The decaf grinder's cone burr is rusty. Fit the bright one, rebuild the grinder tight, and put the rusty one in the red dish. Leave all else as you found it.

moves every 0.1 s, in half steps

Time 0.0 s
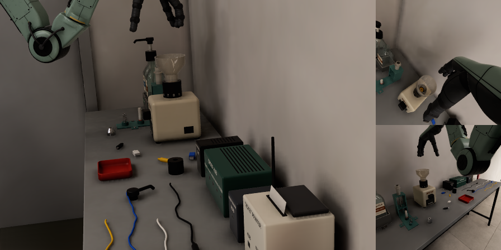C516 R476541676500600500586500550115t519487648i527625649m505626650r484626645e398550666

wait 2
Ri501500500m501500500r500488501
Ri502500500m502500500r500451492
Ri503500500m502500500r502429465
Rm502500500r503438437
Rr503470443
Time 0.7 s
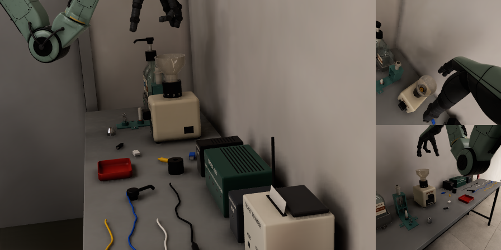C516 R476541677500600500586500550115t519487648i530625649m507626650r485554612e398550666

hold
Rr500500491
Rr500500498
R502506502502508498500
R506518504502524494500
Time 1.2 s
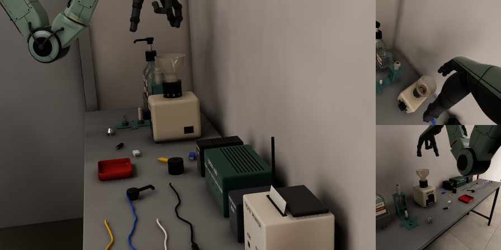C516 R476542677501600501588499548115t519487647i530625649m508626650r486548580e397550666

R507530509507540492500
R509536511509552489500
R509534511511560487500
R508528507513564489500
R506524504517566489500
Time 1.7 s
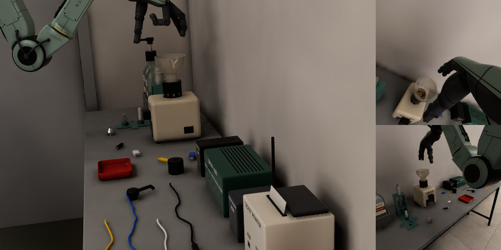C516 R478549679510599506599490506115t519487647i530625649m508626650r486548580e381557673

R504520504517564489500
R502518504519562491500
R502518504521562491500
R504520504523562494500
R504520504523560494500
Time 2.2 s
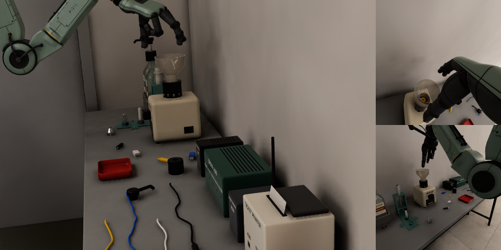C516 R480555681526595515580488441115t519487647i530625649m508626650r486548580e373559677

R504518504522554496500
R504516504522546498500
R504512502516534499500
R502510500510524501500
R502504502506514500500
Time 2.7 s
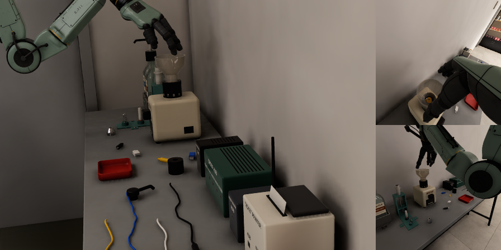C516 R481559681535592519551499414115t519487647i530625649m508626650r486548580e374559679

hold
R500500500
R500502498500500500500
hold
R500500500
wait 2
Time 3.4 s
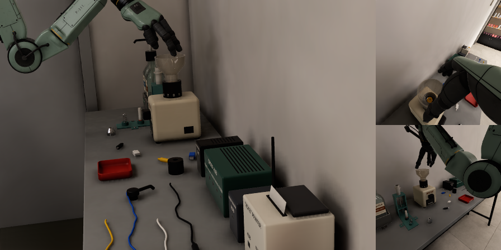C516 R482559682535591520549500413115t519487647i530625649m508626650r486548580e375559680

R506522504
R513542509
R513544511
R511534509
R506520504
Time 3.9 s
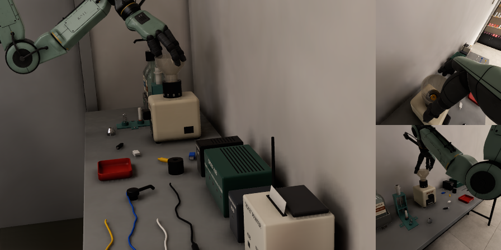C516 R484568684535592520549500413115t519487647i530625649m508626650r486548580e373559680

hold
hold
hold
Rt500502501i500496501m500498500
Rt500505501i500493501m500495500
Rt500505501i500493501
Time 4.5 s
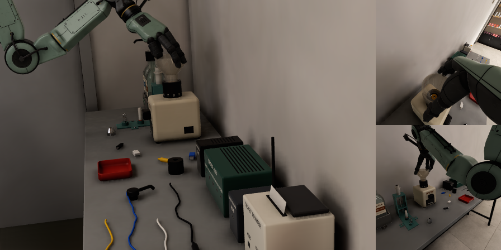C516 R485569684535591520549500413115t520488648i530621650m508624650r486548580e373559679

R500500500t500505501i500495500m500495500
Ri500496500m500495500
Ri500497500m500495500
Ri500496500m500495500
Ri500496500m500495500
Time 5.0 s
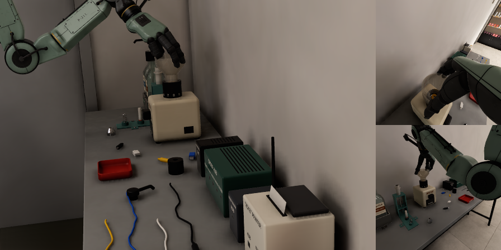C516 R485569684535591520549500413103t520493649i530614650m508617650r486548580e373559679

Rt500497499m500495500
Rt500495499i501497500m500495500
Ri500496500m500495500
Ri500496500m500495500
Ri500496500m500495500
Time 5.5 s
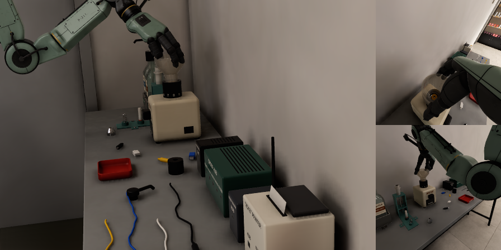C516 R485569684535591520549500413100t520490648i531608650m508608650r486548580e373559679

Ri500496500m500495500
Ri500496500m500495500
Ri500496500m500501500
Ri500496500
Ri500496500
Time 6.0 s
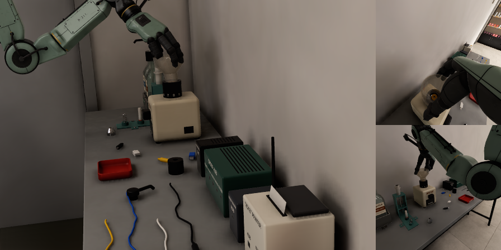C516 R485569684535591520549500413096t520490648i531603650m508606650r486548580e373559679

Rt500502501i500501500m500499500
Rt500509502i500498500m500495500r500500498
Rt500517503i499494500m500492499r500500496
Rt500520504i499491500m500491499
R500498500i499490500r500500496
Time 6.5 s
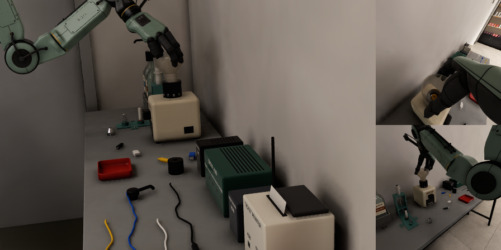C516 R485568684535591520549500413090t520494650i531603650m508604650r486548577e373559679

R500486500i499489500m500491499r500500497
R502470498r500500497
R505460492500502500500r500501497
R511458481502508500500r500501497
R526480452502518500500
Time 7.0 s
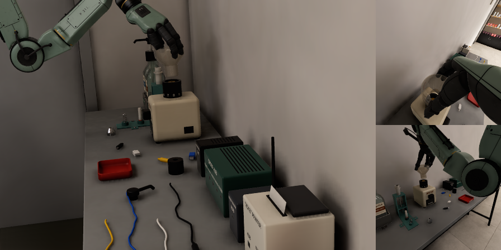C516 R485562683536591519548500412090t519494649i531603650m508604650r486549572e378558680

R540510425500526502500r500501497
R542546419500524502500
R540574425500516500500
R537592432498512498500r500501498
R533598438498510498500
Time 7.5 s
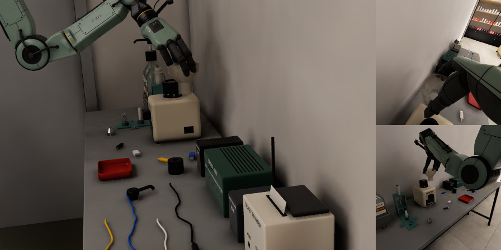C516 R496572663538592514531501405090t519494649i531603650m508604650r486550569e383557676

R530602442
R530602444498504498500
R528596450498504498500
R523586460500504498500
R514570473
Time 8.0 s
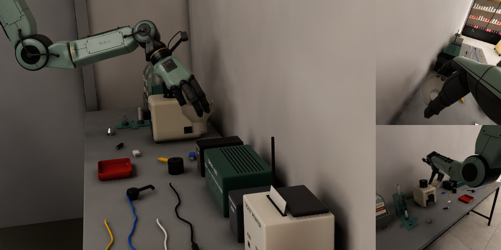C516 R505601647539592511526501403090t519494649i531603650m508604650r486551567e385556673

R507556484498502498500
R502544494t500516502r500501500
R500532500
R498516500500500500500
hold
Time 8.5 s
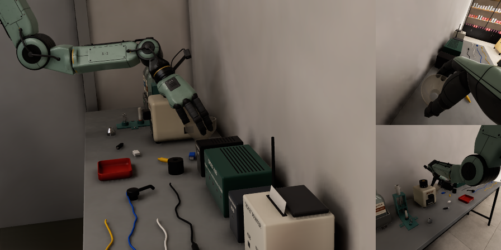C516 R506612645539591510525500403088t519495649i531602650m508603650r486552567e386556672

R500500500
hold
Rt500511502i500493499m500494499
Rt500503501i500497500m500498500
R500498500t500499500i500501500m500501500
hold
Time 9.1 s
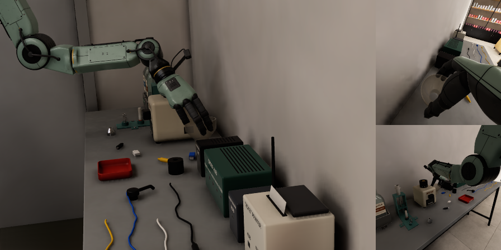C516 R506612645539591510525500403091t519493649i531603650m508604650r486552567e386556672

Rt500501500i500501500m500501500
Rt500500501i500501500m500501500
Rt500498500i500503500m500503500
R500498500t500495499i500510500m500509500r500499503
R500492500t500495499i500516500m500515500r500499506
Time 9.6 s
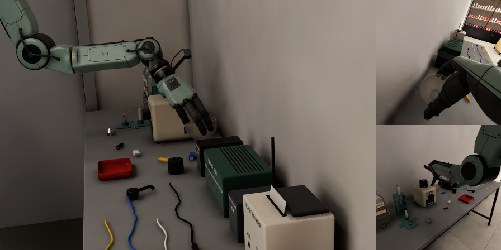C516 R506611645539591510525500403096t519491649i531606650m508607650r486552568e386556672

R500474502i500515500m500516500r500499506
R498454504r500499507
R495434518496502504500i500503500r500499506
R492420533492506505500r500498505
R488414553487506507500
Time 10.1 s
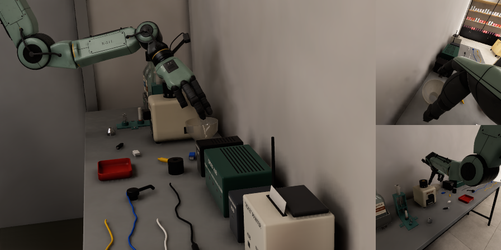C516 R505597648538592507523497403115t519487647i531622650m508624650r486549578e386555674

R481414567487506509500
R472422578493506508500r500500501
R464434584499502508500
R456458585501494520500t500501501
R454478585498486534500
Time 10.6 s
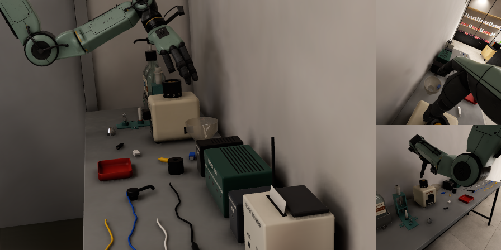C516 R496578669529596500522494403115t519487647i531621651m508624650r486549580e388554682

R458490577497484540500
R465496564497484536500
R473500544498488528500t500501500
R482500527501492520500
R491498513501496510500
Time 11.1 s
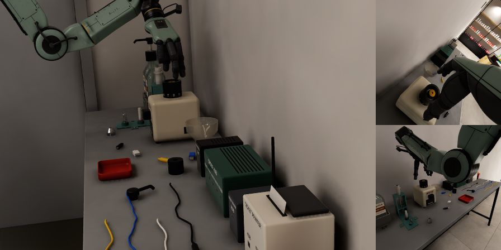C516 R486577683502600500534499406114t519489648i531621651m508624650r486549580e394551687

R498498506500498504500
R500500502
hold
hold
R500516500t500507501i500499500m500497500
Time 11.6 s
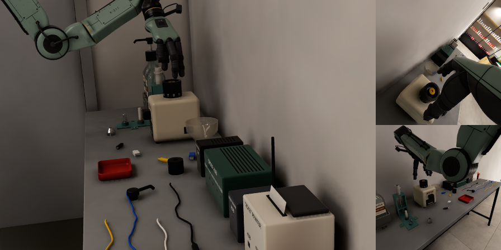C516 R485577684500600500535500406114t519489648i531621651m508624650r486549580e394551688

R500532500t500510501i500495500m500493500
R500540500t500512501i500493499m500490500
R500538502t500511500i500495498m500489500
R500532502t500504500m500489500
R500524500t500503500i500497499m500495500
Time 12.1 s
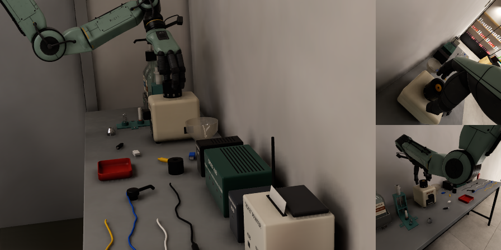C516 R486586684500600500535500406088t520504649i531611650m508611650r486549580e392552687

Rt500502500i500496500m500495500
R498502500t500503500i500495500
Rt500503500i500499500r500500499
R500500500t500499500i500499500r500499500
Rt500502500i500497500m500498500
Rt500504500i500496500m500495500
Rt500503500i500495500
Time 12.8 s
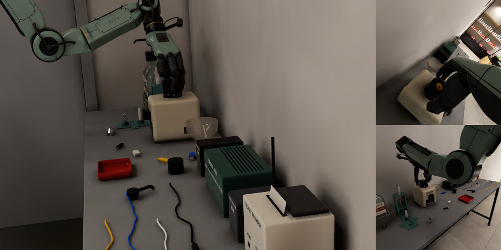C516 R485588684500600500535500406078t520507649i531605650m508604650r486548580e391553687

Rt500504500i500495500m501495500r500501500
Rt500503500i500495500m501495500
Rt500503500i500495500m500495500
Rt500504500i500495500m500495500
Ri500495500m500495500
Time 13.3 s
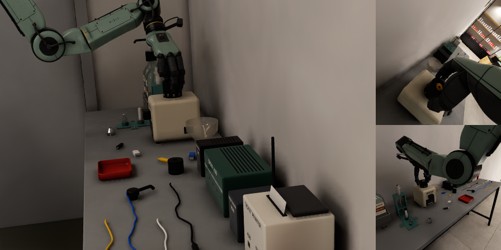C516 R485588684500600500535500406066t520512649i530597650m508596650r486549580e391553687

Rt500504500i500495500m500495500
Rt500504500i500495500m500499500
Rt500504500i500495500
Rt500504500i500499500
Rt500504500
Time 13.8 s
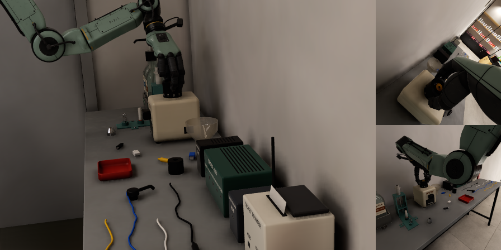C516 R485588684500600500535500406057t520517649i531592650m508595650r486549580e391553687

Rt500505500i500501500
hold
Rt500505499i500496499m500496499
Rt501518497i499489499m500490498r500500497
Rt502530493i499483497m499483496r500500496
Rt503534491i498482497m499482495
Rt503536490i498481496m499481495r500500497
Ri498481496r500500497
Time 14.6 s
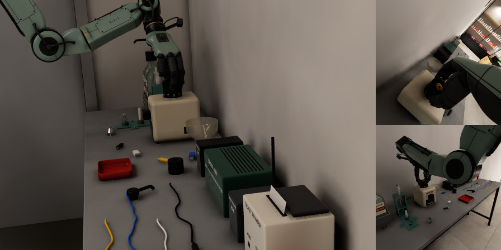C516 R485588684500600500535500406050t519523649i531591650m507593650r486549576e391553687

Rr500500497
Rr500501497
R500500500500498500500r500501497
R500500500500486500500
R500500500500472500500r500501497
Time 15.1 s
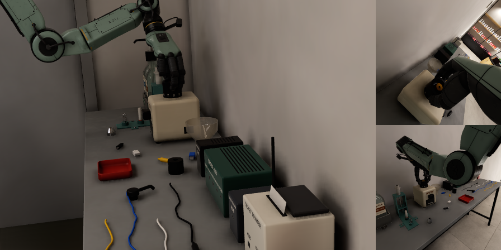C516 R485588684500600500539500408050t521523649i531591650m507592650r486550571e390553686

R500500502502448500500
R500500502502426500500
R500500502500420500500t498535490m501483495r500501498
R498500502500424498500
R498500502500428498500
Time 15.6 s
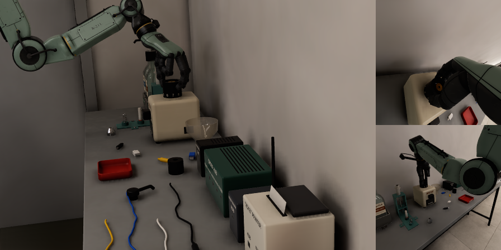C516 R485588684500600500585500448050t520523649i531591650m507592650r486551568e377558680

R498500500500430500500
R498500500500434500500
R498500500502452500500
R498500500502478500500
hold
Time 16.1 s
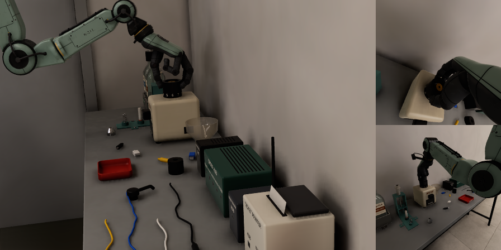C516 R485588684500600500600500494050t519523649i531591650m507592650r486551567e373559676

hold
R500498500t501525495i498487498m501487497
Rt500507499i500496499m500496499
Rt500499500i500501500m499500500
Rm500501500
R498494500i500501500
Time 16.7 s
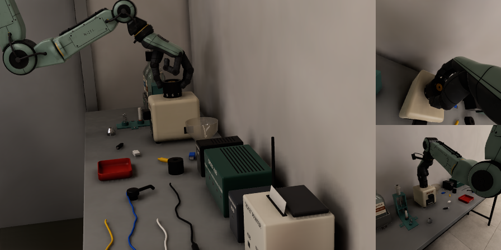C516 R485588684500600500600500494054t519520649i531592650m507594650r486551567e373559676

R498492500t500500499i500501500m500501500
R500490500t500497500i500503500m500503500
R498488504t500491500i499507500m500507500r500499504
R488492521t501489500i499510500m501510499r500499506
R479498539t500492500i500507500m501507500r500499506
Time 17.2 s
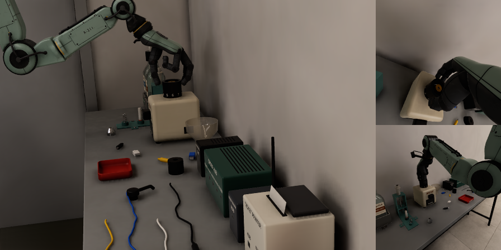C516 R484586686500600500600500494068t519513649i531600650m507601650r486550571e373559676

R470500548t500497500i500502500m501502500r500499507
R463500545r500499506
R450500532r500498505
R439502512m500494499r500499503
R439502488m499493499
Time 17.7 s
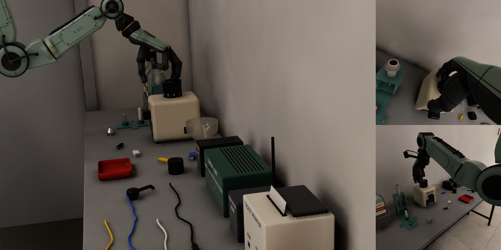C516 R472585696500600500600500494075t519510649i531602650m510607650r486548579e364561677

R446500466
R466500449
R486502439m498500500
R499504438m498502501
R508504440m498504501
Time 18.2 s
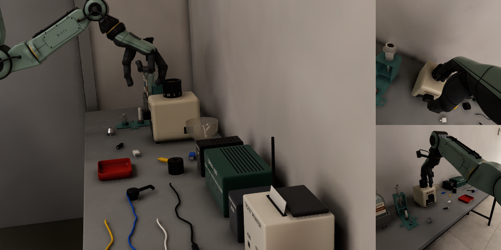C516 R464585684501600500600499494071t519510649i531602650m508599649r486548580e355562674

R524502446m499504501
R542500453m500502500
R556500470i500507500m501500500
R565502493i501509500
R561502518i502511500
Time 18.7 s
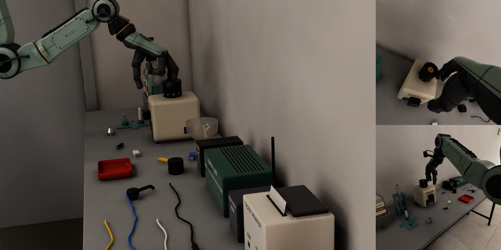C516 R474585673500600500600500493070t519510649i528597650m508602650r486548580e365561674

R549500540i503510500
R528500552i503504500
R510498555
R504498554i502498500
R500498552i501496500
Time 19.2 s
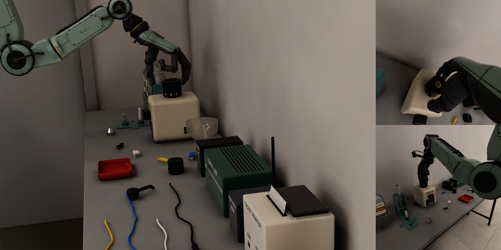C516 R482585686500600500600500493077t519510649i532607650m507606650r486548580e372560676

R484500553i499495500m501495500
R466500548m501494499
R448498532m501492499
R437500511m500492499
R439500486m499492499
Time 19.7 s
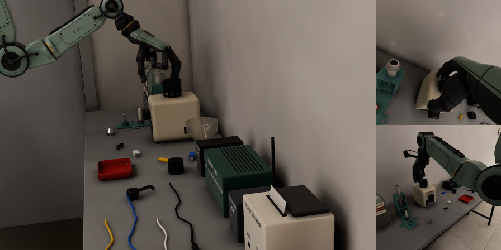C516 R474585696500600500600500494074t519510649i531602650m510604650r486548580e364561677

R448500466
R468500450m498497500
R486502441m498500501
R499502438m498503501
R508502440m498505501
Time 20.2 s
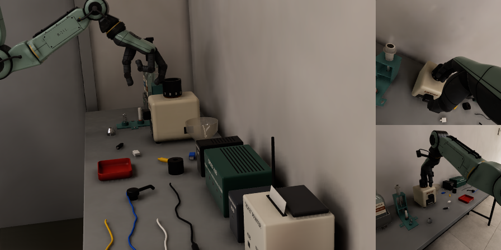C516 R464585683500600500600500494070t519510649i531601650m508597649r486548580e355562674

R524502446m499505501
R540502453m501503500
R556502472i500506500
R565502493i501509500
R563502519i502510500
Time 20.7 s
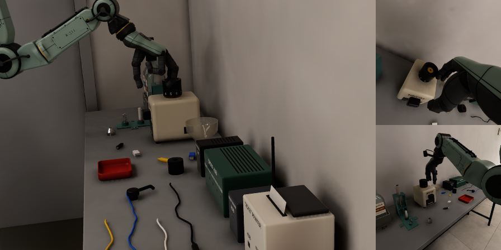C516 R474585673500600500600500493070t519510649i529597650m508601650r486548580e365561673

R551500540i503510500
R534500553
R524498552
R514498529i501498500
Ri500496500
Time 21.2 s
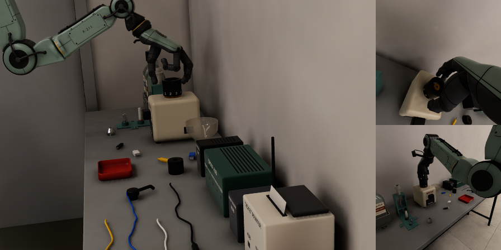C516 R483585684500600500600500494075t519510649i532606650m508601650r486548580e374559676

R500500500i499495500
hold
hold
hold
R504504498t500502500i500498500m500498500
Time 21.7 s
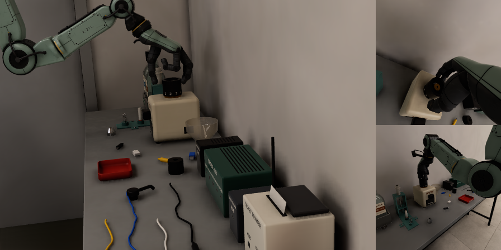C516 R483585684500600500600500494072t519510649i531602650m508601650r486548580e373559676

R508508497t500505500i500495500m500495500
R508510499i500494500
R508510501t500505500i500495500m500495500
Rt500504500i500495500m500495500
Rt500504500i500495500m500495500
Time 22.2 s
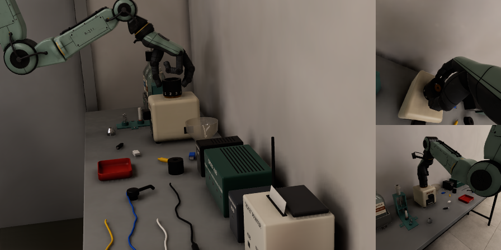C516 R485587684500600500600500494060t519516649i531595650m508595650r486548580e374559676

Rt500504500i500495500m500495500
Rt500499500i500496500m500495500
Rt500499500i500501500m499500500
R500500500500496500500t501511499i500496500m500496499r500500498
R500500500500472500500t502524496i499490498m500490497r500500496
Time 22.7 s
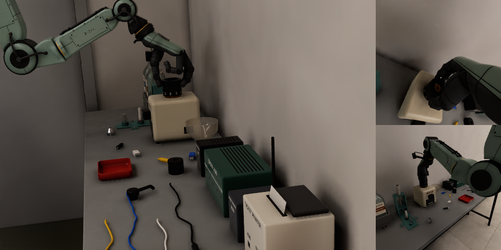C516 R485587684500600500600500498054t520519649i531591650m508591650r486548579e374559676

R500500500500446500500t502532494i499485498m500486496
R500500500500434500500t502529494i498485497m500485496r500500496
R500500500500430500500t502530493i498483497m500483495r500500497
R500500500500430500500r500500497
R500500500500426500500r500501497
